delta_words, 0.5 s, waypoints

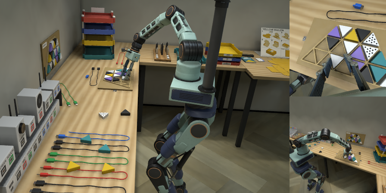R -94 743 1909, -32 93 -19, -51 0 86, 49. Base. Camera 788, 3 43 90, 100 -7 0

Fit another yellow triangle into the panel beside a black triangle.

R left 1 up 6 near 1 tipaway 0 open 3 B500500500
